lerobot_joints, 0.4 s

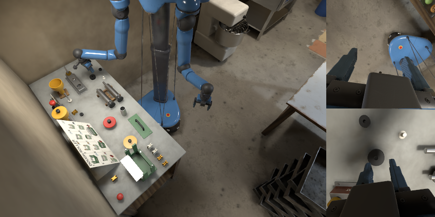R joints 67 4 99 -8 -110 132, 193 -551 115, -16 6 -98, 36 93 0, 36. L joints 40 2 113 0 -115 -40, 351 441 174, 0 0 -100, 0 -100 0, 94. Torso joints 833. Base. Camera 1135 342 1380, -50 -12 -86, -26 97 1
{"right_j1.pos": 66.8, "right_j2.pos": 3.9, "right_j3.pos": 99.3, "right_j4.pos": -7.7, "right_j5.pos": -110.0, "right_j6.pos": 131.8, "right_grip.pos": 39, "left_j1.pos": 39.8, "left_j2.pos": 1.9, "left_j3.pos": 113.3, "left_j4.pos": 0.0, "left_j5.pos": -115.2, "left_j6.pos": -39.7, "left_grip.pos": 100, "t1.pos": 833.1, "forward.pos": 0.0, "left.pos": 0.0, "turn_left.pos": 0.0}

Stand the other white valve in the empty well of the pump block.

{"right_j1.pos": 62.3, "right_j2.pos": -7.1, "right_j3.pos": 103.1, "right_j4.pos": -9.8, "right_j5.pos": -106.0, "right_j6.pos": 133.8, "right_grip.pos": 39, "left_j1.pos": 39.7, "left_j2.pos": 1.9, "left_j3.pos": 113.4, "left_j4.pos": 0.0, "left_j5.pos": -115.2, "left_j6.pos": -39.7, "left_grip.pos": 100, "t1.pos": 833.1, "forward.pos": 0.0, "left.pos": 0.0, "turn_left.pos": 0.0}
